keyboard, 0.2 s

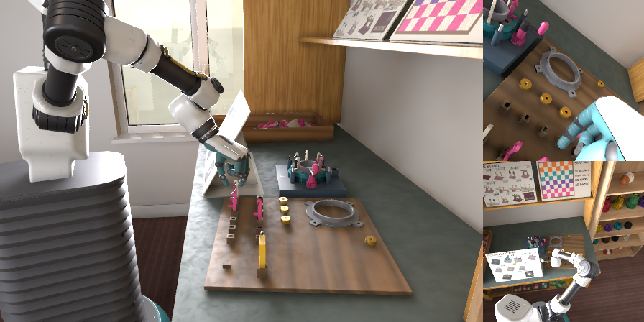R -26 364 840, 0 100 -1, 100 0 -9, 11, tips 14 28 124, 15 65 125, 6 43 74, -10 40 66, -22 39 59. Base. Camera 477, -1 34 94, 100 2 0

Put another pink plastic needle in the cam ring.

> f26 w1 x1
